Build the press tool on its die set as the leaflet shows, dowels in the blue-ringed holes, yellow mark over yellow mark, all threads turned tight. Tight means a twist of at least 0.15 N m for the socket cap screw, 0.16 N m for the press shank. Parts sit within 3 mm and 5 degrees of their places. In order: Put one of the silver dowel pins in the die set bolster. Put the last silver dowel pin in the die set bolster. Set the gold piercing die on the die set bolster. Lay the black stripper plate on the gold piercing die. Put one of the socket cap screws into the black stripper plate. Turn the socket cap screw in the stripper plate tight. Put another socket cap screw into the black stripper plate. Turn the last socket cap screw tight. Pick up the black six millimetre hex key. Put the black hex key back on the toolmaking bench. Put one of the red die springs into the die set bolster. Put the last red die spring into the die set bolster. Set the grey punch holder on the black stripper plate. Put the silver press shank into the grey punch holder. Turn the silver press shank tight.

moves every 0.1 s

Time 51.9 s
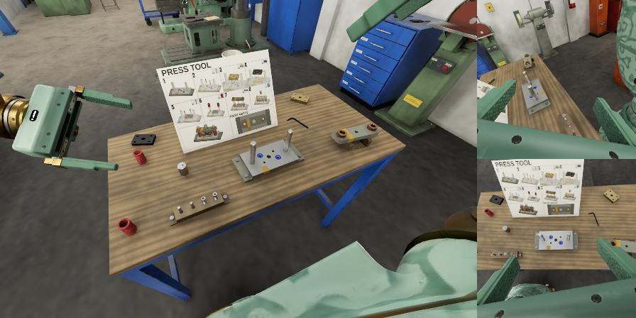C550 R557523335468578553581494558110e632510274 L453560315595531509495542410110e390571245 E477550

hold
L497503498498498501500
L493507495496496503500
R500499499 L485515490490491507500
L477523485484484512500
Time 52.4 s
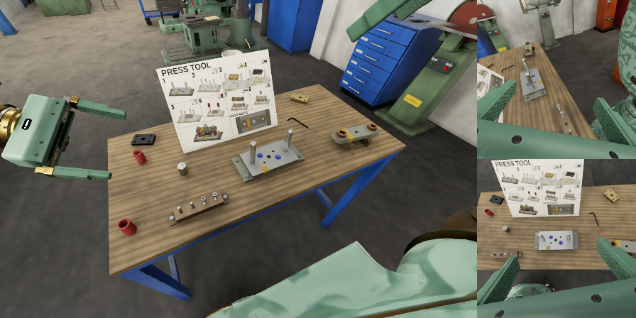C550 R557523335468578553581494558110e632510274 L448565312591540515502531405110e387571240 E477550

L473528483480477515500
L472528483477472515460
L472526485478469515460
L472526486480467514460
L472526485482465513489
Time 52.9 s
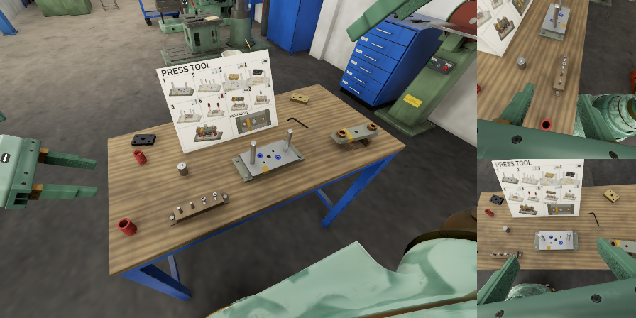C550 R557523335468578553581494558110e632510274 L433580303560572536552500415061e378564220 E477550

L471525483484463512500
L470525483488463510500
L470526482491466508500
L475521484494474506500
L483514488497483504500
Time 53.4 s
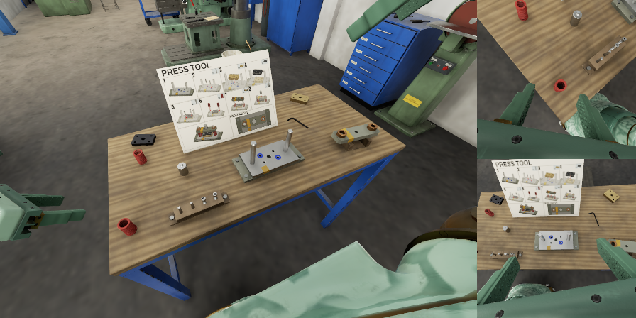C550 R557523335468578553581494558110e632510274 L418593294522586546591499459061e375559206 E477550

L491508494498492502500
L496503498499497501500
hold
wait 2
R500500500
R501502502
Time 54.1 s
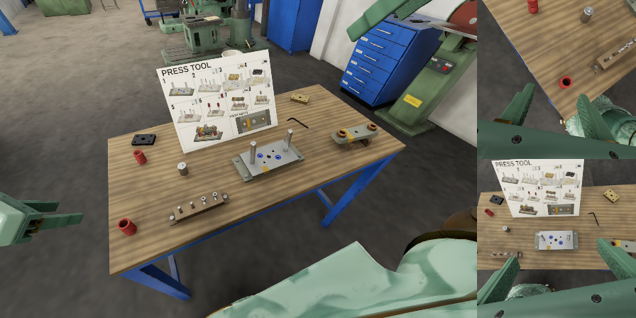C550 R557523335468578553581494558110e632510274 L416595293518587547593500464061e375559204 E477550

R503506504499500501500
R504509507499499501500e503508501
R505513509499499501500e503509501
R505517511498499502500e504512503
R505522513498498502500e504516505
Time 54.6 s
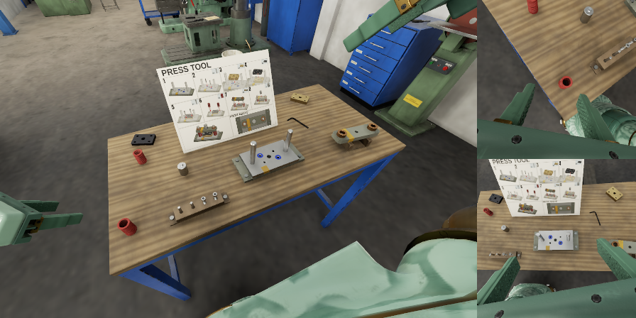C550 R558528339466579551581497559110e633514275 L416595293518587547593500464061e375558204 E477550

R504526515498497502500
R502530515498496502500
R499533514498495501500e502519509
R496537512497494501500e501522512
R492539511497493500500e499520514
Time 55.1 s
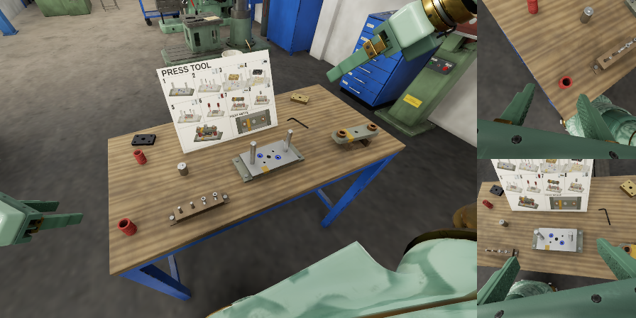C550 R559547348458580544575503566110e635526280 L416595293518587547593500464061e375559204 E477550

R488541510498492500500e497521516
R485542507498491499500e496520517
R483541504498490498500e496516516
R481541501498490498500e495513516
R481539498499489498500e493512516
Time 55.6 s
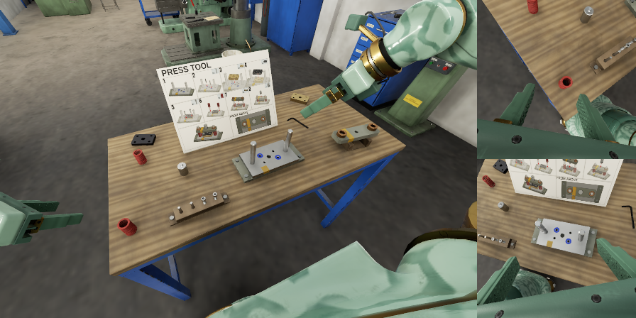C550 R550569351453582532562505578110e632535289 L416595293518587546593500464061e375559204 E477550

R481536496500489497500
R483534495500490497500
R484530494500490497500e493509514
R487526493500490497500e493506512
R489522493500491497500e494499510 Le500502500
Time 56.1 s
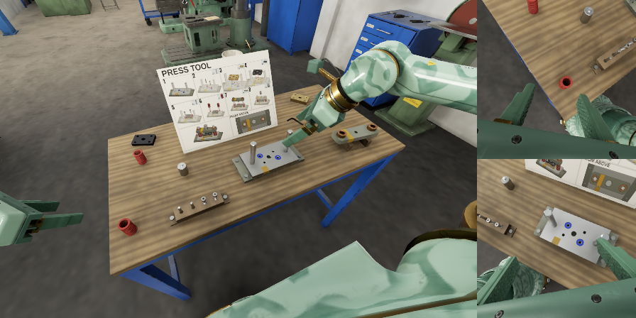C550 R541588349452585522545502589110e628541297 L416595294518587547593500464061e375559204 E477550

R491519494500493497500e495498509
R493515495501494497500e495499508
R496511496500496498500e497500505
R499506497e499500502
hold
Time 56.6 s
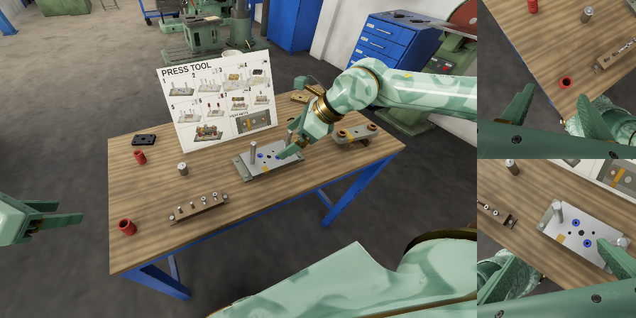C550 R537595346454587518537500593110e626541300 L416595293518587546593500464061e375559204 E477550

hold
hold
B501498501
B502492502
B504483505
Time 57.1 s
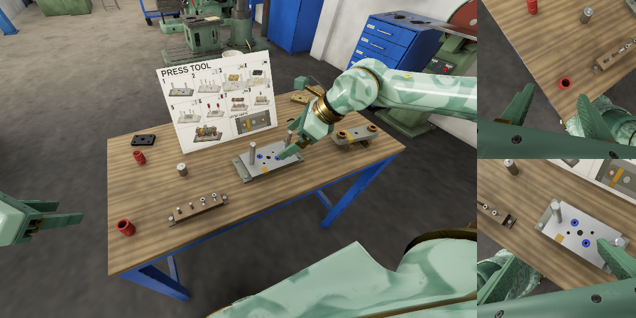C549 R538595346454587518537500593110e626541300 L416595294519587547593500464061e375559204 E477550

B507474508
B510466510
B512459512
B513452514
B515446516
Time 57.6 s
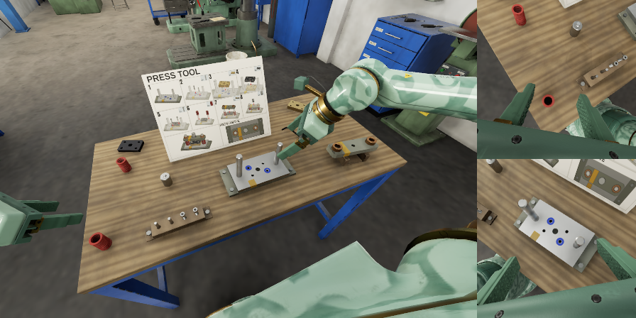C550 R538595346454587518537500593110e624541298 L416595293518587547593500464061e373559203 E477550

L502499500 B517443518
B518440518
B518437518
B518437519
B518438519
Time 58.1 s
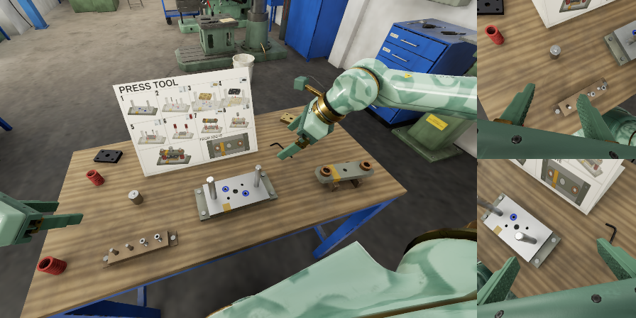C550 R537595346453587518537500593110e623541297 L416595293518587547593500464061e372559202 E477550

B517440518
B516444517
B514448515
B513454513
B511461512
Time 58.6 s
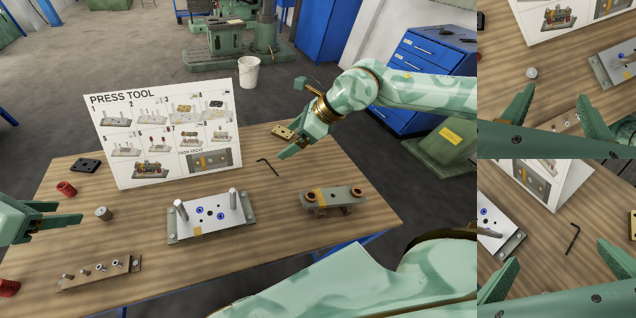C550 R537595346453587518537500593110e625541300 L416595293518587546593500464061e375559204 E477550

B508469509
B506477507
B504486504
hold
hold
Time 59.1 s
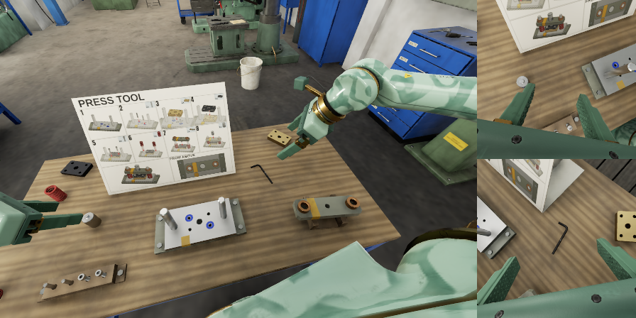C550 R537595346453587518537500593110e625540300 L416595293518587546593500464061e375559203 E477550

hold
hold
hold
hold
hold
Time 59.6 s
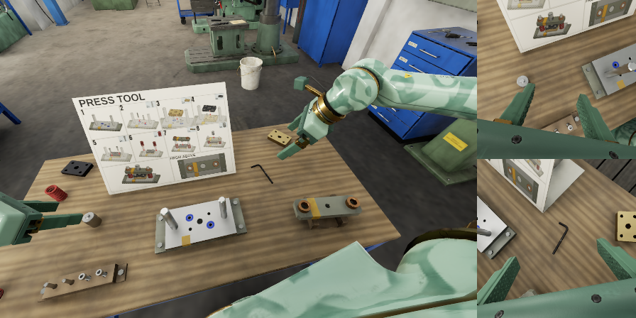C550 R538595346454587518537500593110e626541300 L416595293518587546593500464061e375559204 E477550

E503501
E521504
E549509
E575514
E583516
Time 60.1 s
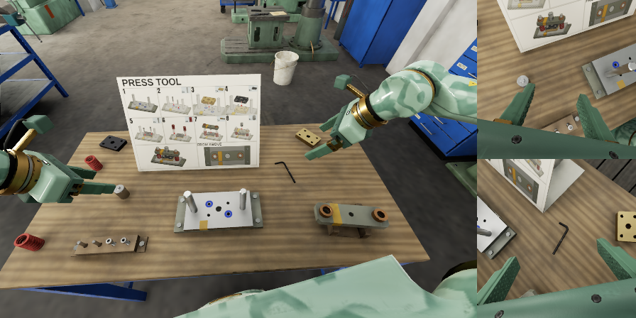C551 R556594340457587526552500585110e636540280 L428594308526587543586500449061e372558226 E486551

E568513
hold
hold
hold
hold
hold
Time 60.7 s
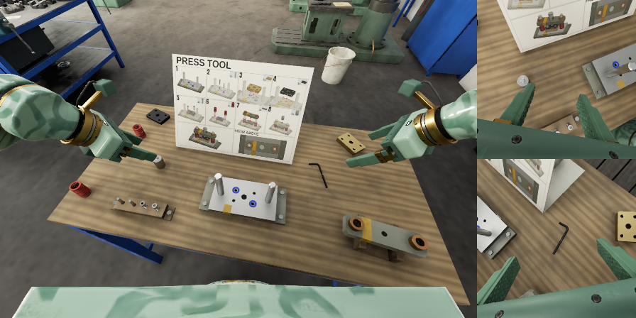C554 R580593326464587535570500571110e643539249 L448593325535587536571500430061e375558259 E500554

hold
hold
L496503496499500501500
L492508491496500504500
L484516482492500508500
L477522475488500513500
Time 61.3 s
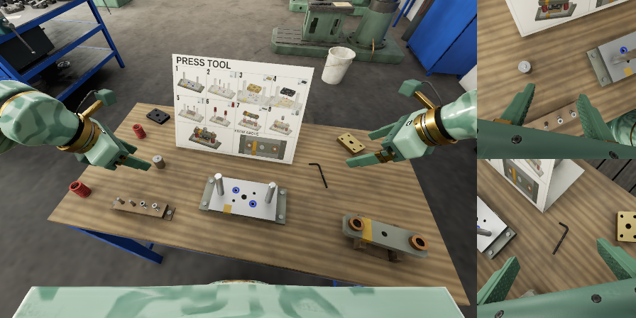C554 R580593326464587535571500571110e643539248 L443599319527592528571500430061e374556257 E500554

L473526471484500516500
L473528470483500517464
L476530474485500516500
L482530480488500513500
L490524488492500508500
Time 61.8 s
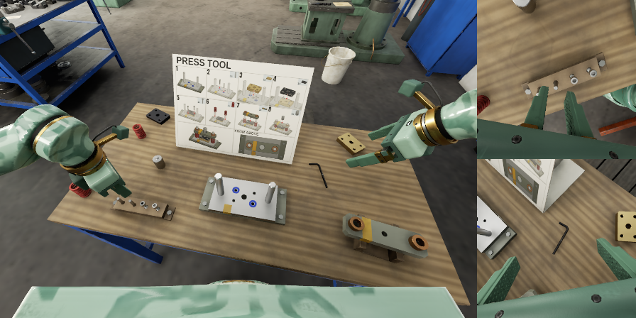C554 R580593326465587535571500571110e643539248 L431614306502600502571500430025e375557258 E500554

L496516494
L498508498499500501500
hold
hold
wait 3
L501499500
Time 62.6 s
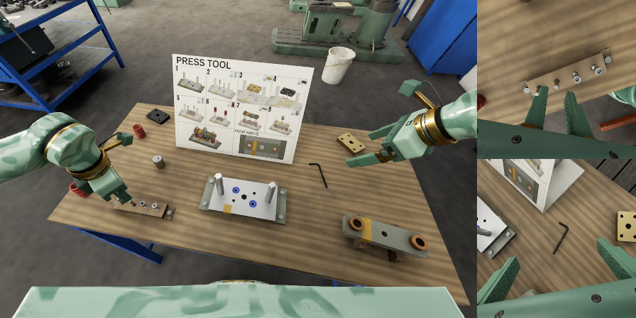C554 R580593326465587535571500571110e643539248 L430617305500600500571500430025e375558259 E500554

hold
hold
hold
L499504498
L499510497
L499517498
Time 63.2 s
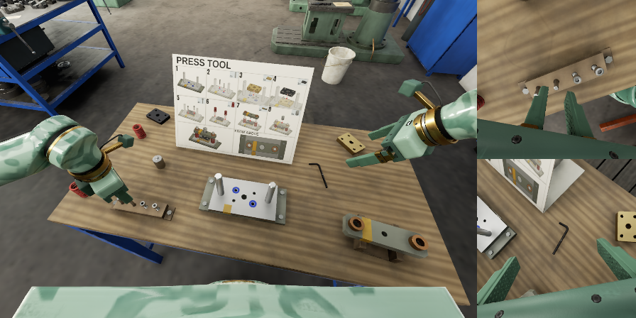C554 R580593326465587535571500571110e643539248 L430619305500600500571500430025e375559258 E500554

L499522498
L499520499
L500514499
L500507499
hold
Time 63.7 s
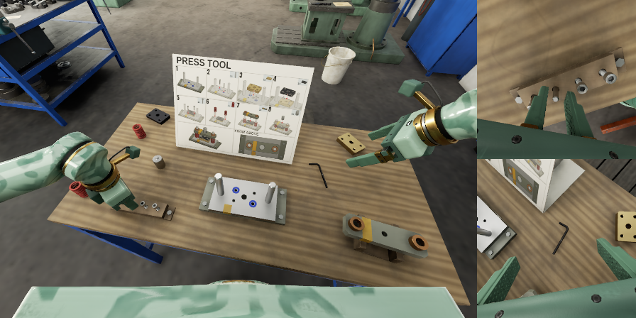C554 R580593326465587535571500571110e643539248 L430628304500600500571500430025e376562257 E500554

hold
L500499500500500500476
hold
hold
hold
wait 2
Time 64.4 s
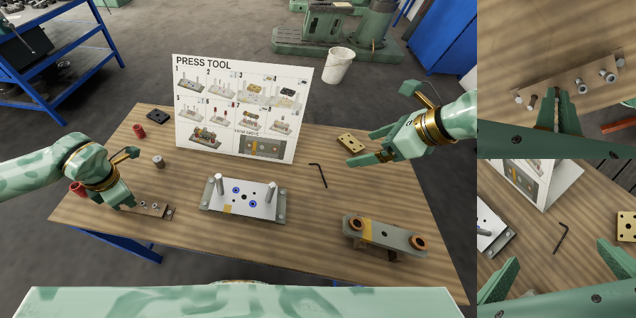C554 R580593326465587535571500571110e643539248 L430628304500600500571500430007e376562258 E500554

hold
hold
L500495500
L501488500
L506479500
L514472500
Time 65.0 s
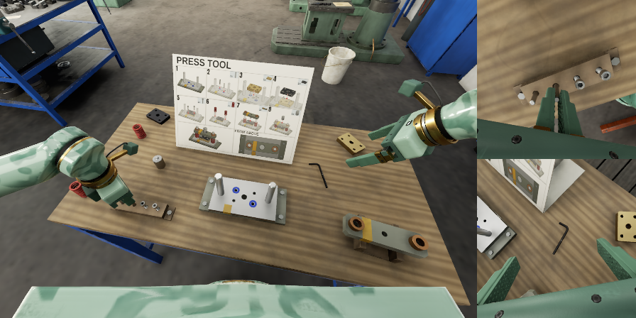C554 R580593326465587535571500571110e643539248 L431623304500600500571500430007e376561258 E500554

L526471500500502500500
L536474500499503500500
L543477501499503500500
L546481501500504500500
L548484500500505500500
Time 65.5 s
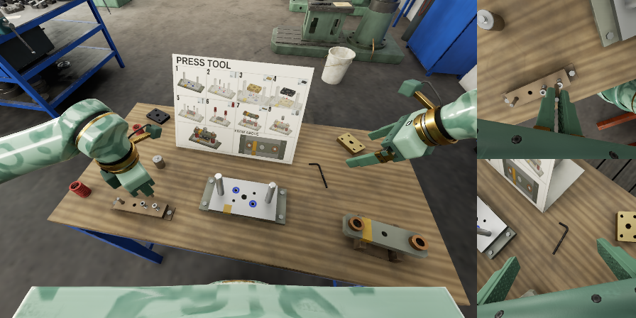C554 R580593326465587535571500571110e643539248 L451610305500600500567500426007e386563275 E500554

L548487499500505500500e536498541
L548489500500504500500e537492539
L548490501500504499500e539492535
L549492500500505499500e542491532
L549495500500505499500e544492528
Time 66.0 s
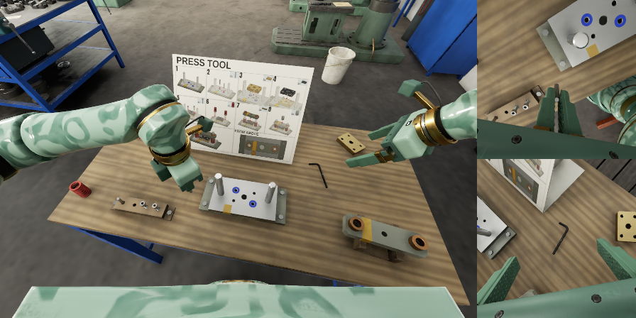C554 R580594326465587535571500571110e643539249 L478604305499600500561500421007e408559296 E500554

L549497500500505499500
L548500500500505499500
L548505500500504499500e545496515
L546511500500504499500
L541518501501504499500
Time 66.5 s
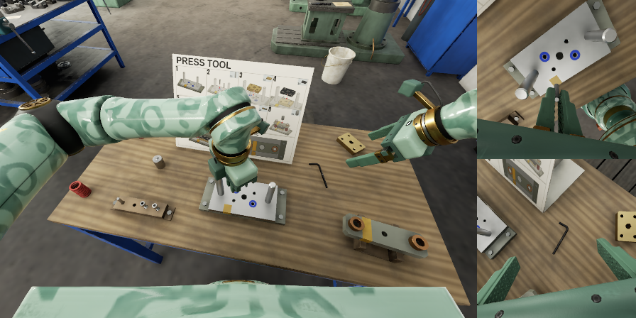C554 R580593326465587535571500571110e643539248 L502605306499600499554500416007e433557306 E500554

L533526500501503499500e531508501
L522530500e520510498
L512529500500501499500
L504522500
L501513500
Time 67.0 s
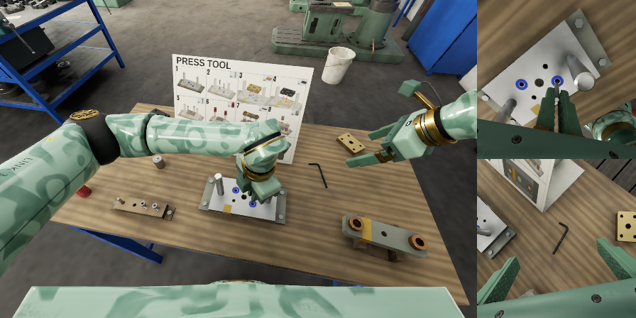C554 R580594326465587535571500571110e643539249 L515620306499600500551500414007e444563306 E500554

L500506500
hold
hold
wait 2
L499500499
L499502498500500499500
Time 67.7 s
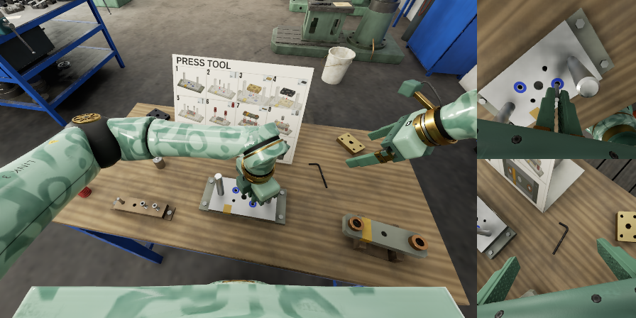C554 R580594326464587535571500571110e643539248 L515622306500600500551500414007e444564305 E500554

L499503498e497500500
L500504499500500499500e498497501
L500505499e499497501
L500505500
L500504500
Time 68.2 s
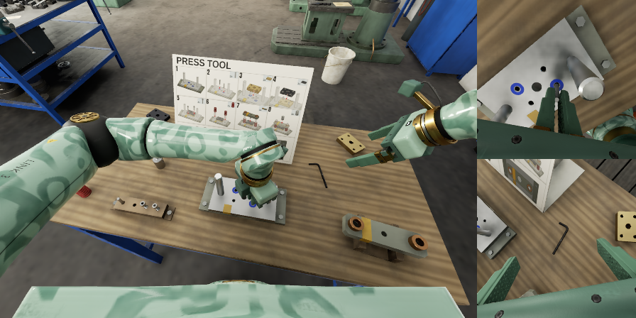C554 R580594326464587535571500571110e643539249 L515624306501600500551499414007e443564305 E500554

L500505499
L500498500
hold
hold
L499500499
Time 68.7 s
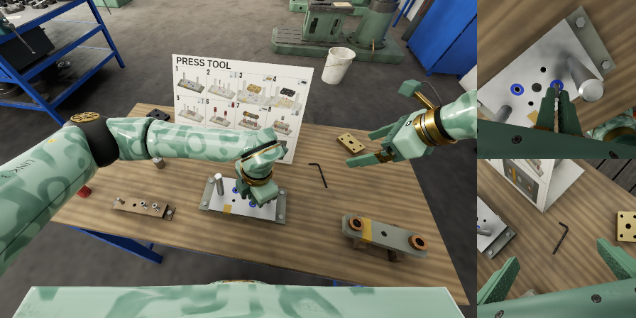C554 R580594326464587535571500571110e643539249 L515624306501600500551499414007e443564306 E500554

hold
hold
L500499499
L500497499
L500496500
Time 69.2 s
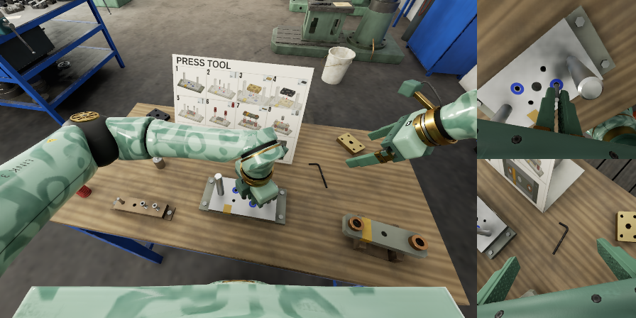C554 R580594326464587535571500571110e643539249 L515623306501600500551499414007e443563306 E500554

L500497500
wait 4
L499499499
hold
hold
hold
L500500500
hold
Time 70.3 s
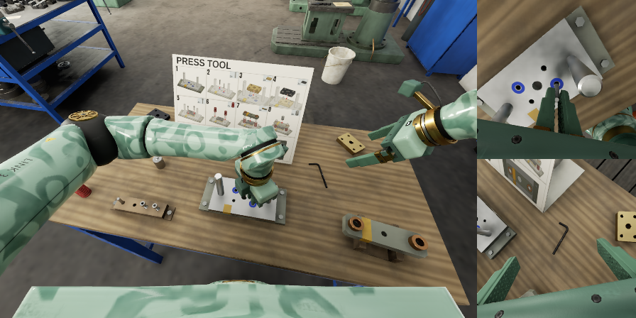C554 R580594326464587535571500571110e643539248 L515623306501600500551499414007e443563306 E500554

L500501500
L500503500
L500504499
L500504499
L500505499
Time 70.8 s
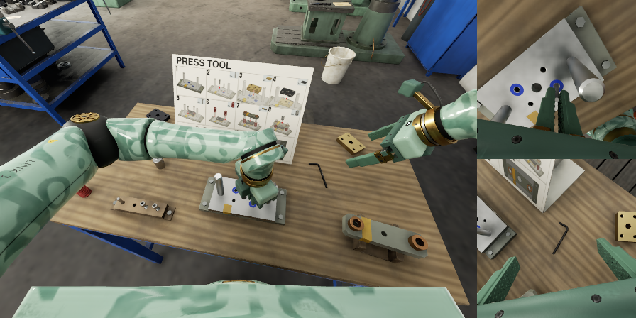C554 R580594326464587535571500571110e643539249 L515625306501600500551500414007e443564305 E500554

L500499500500500500500
hold
hold
hold
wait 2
L499498499
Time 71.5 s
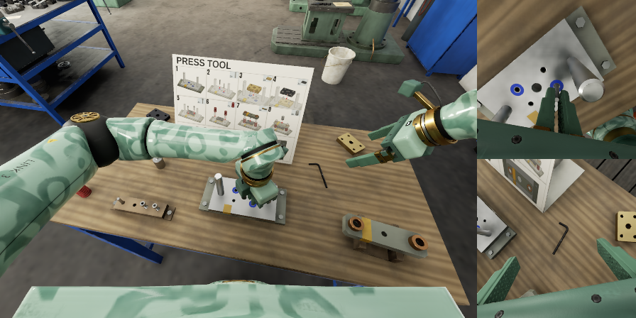C554 R580594326464587535571500571110e643539249 L515624306501600500551500414007e443564306 E500554

L499497499
L500497499
L500497500
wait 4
L500499499
L500500499
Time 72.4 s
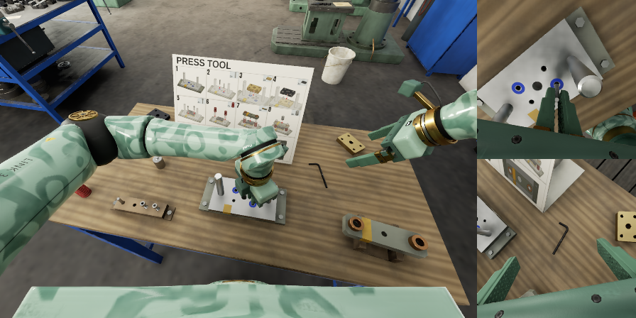C554 R580594326464587535571500571110e643539248 L515623306501600500551500414007e443563306 E500554

L500503499
L500505499
L500504500
L500505499
L500506499500500500500
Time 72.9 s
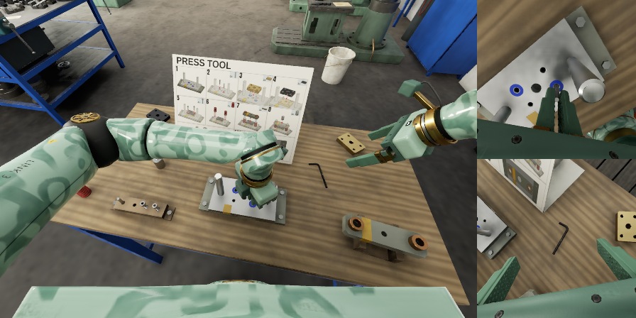C554 R580594326464587535571500571110e643539249 L515625306501600501551500414007e443564305 E500554

L500505499
L500504499
L500503499
L500500500
hold
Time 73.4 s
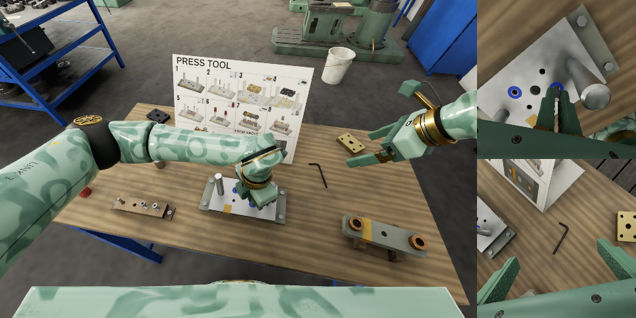C554 R580594326465587535571500571110e643539249 L515627306501600501551500414007e443565305 E500554

L500500499
hold
hold
hold
hold
L500499499500500500515
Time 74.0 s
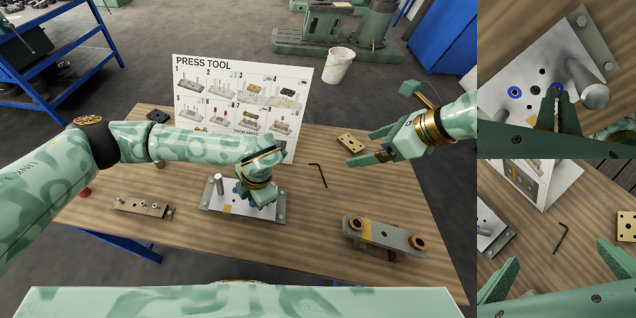C554 R580594326465587535571500571110e643539248 L515627306501600501551500414010e443565305 E500554

hold
L499496500
L497488499
L494479496500499500500
L484475490500498500500
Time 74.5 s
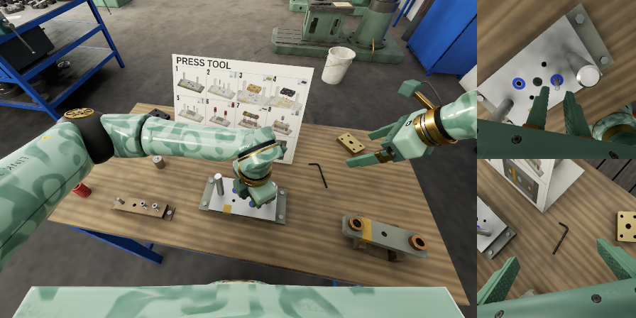C554 R580594326464587535571500571110e643539248 L514622305501600501551500414022e442562306 E500554

L473475486500496500500
L463479484499495500500
L456483485499494500503
L452488487499492501500
L450491489499491501500
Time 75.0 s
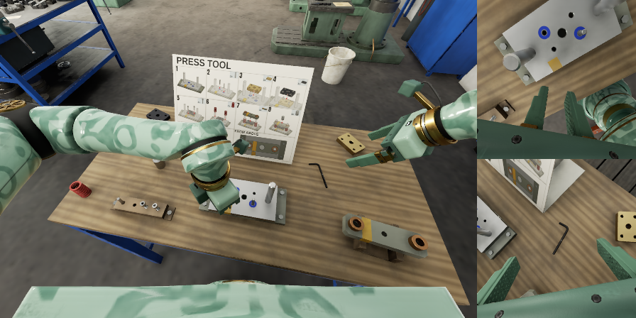C554 R580594326464587535571500571110e643539248 L491611296501600501561500421025e421556304 E500554

L449493493499491501500e449497479
L447494496499491501500
L446496499499491501500
L447497502500490501500
L447499505500490501500
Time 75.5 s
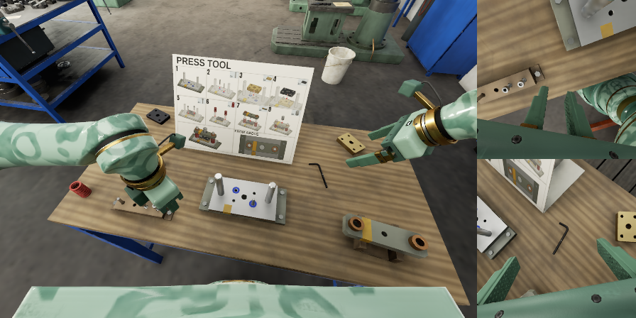C554 R580594326464587535571500571110e643539248 L465608295501600501573500432025e393553288 E500554

L447500507499490501500
L448501509499491501500
L449502512500492501500
L450505515500492501500
L452508515500493501500
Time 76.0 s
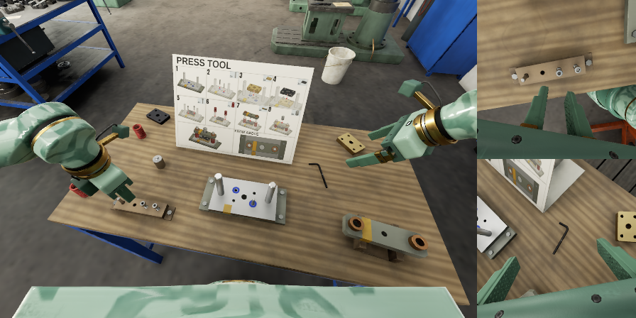C554 R580594326464587535571500571110e643539249 L434610302500600500584499446025e375547264 E500554

L458513514500495500500
L467517513500496500500
L480516508
L491512504501499501500
L497507501
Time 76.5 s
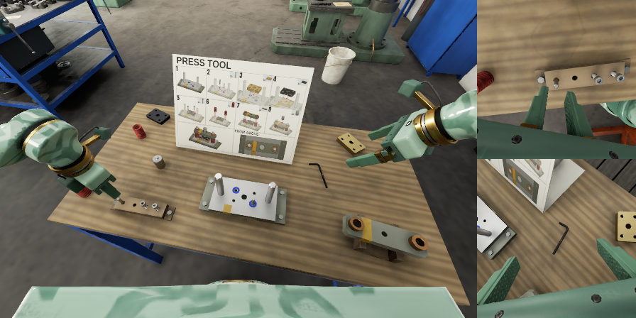C554 R580594326465587535571500571110e643539248 L421617307500600500587500451025e372546256 E500554

hold
hold
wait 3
L501499501
hold
hold
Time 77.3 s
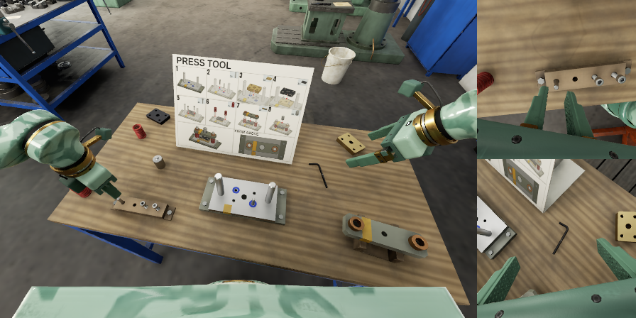C554 R580594326465587535571500571110e643539248 L422617307500600500587500451025e372547256 E500554

hold
L500504498
L499510497
L499517497499500500500
L499522498
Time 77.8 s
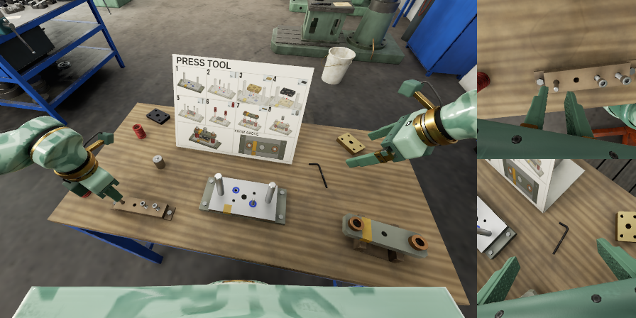C554 R580594326465587535571500571110e643539249 L421622306500600500587500451025e372548257 E500554

L500520499
L500514499
L500507500
hold
hold
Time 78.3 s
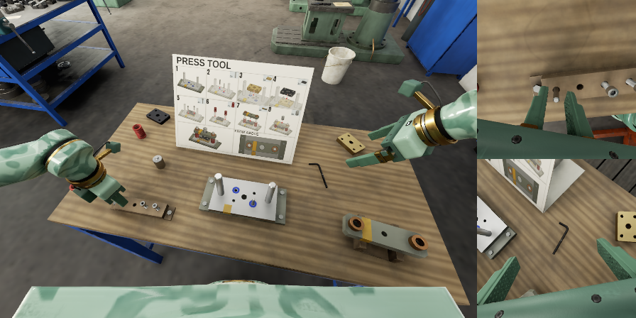C554 R580594326465587535571500571110e643539248 L421629306500600499587500451025e373551258 E500554

L500499499500500500475
hold
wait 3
L500500500
hold
hold
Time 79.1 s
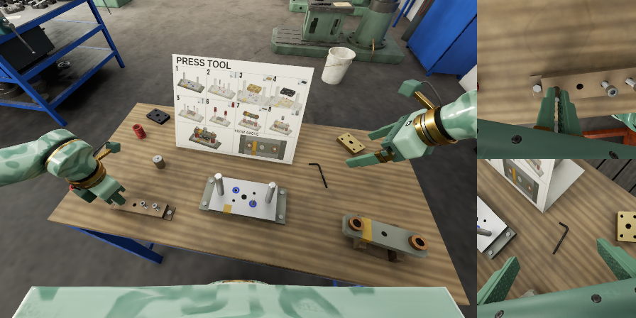C554 R580594326465587535571500571110e643539249 L421628306500600499587500451007e373551258 E500554

L500494500
L501487500
L506477498500501500500
L512468495500503500500
L522464492500505500500
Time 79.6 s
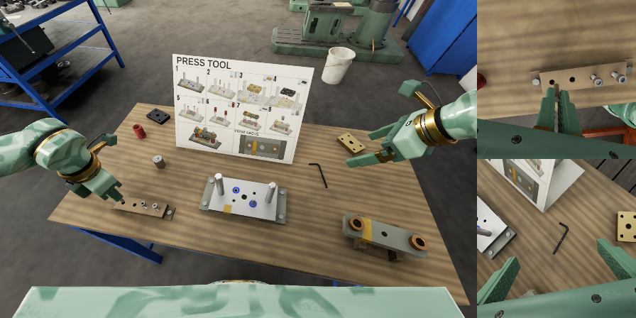C554 R580594326465587535571500571110e643539248 L423621305500600500586500449007e373548257 E500554

L531465490500506500500
L537469490500508500500
L541473491499510500500e514496532
L543476493499511500500
L545477494500511500500
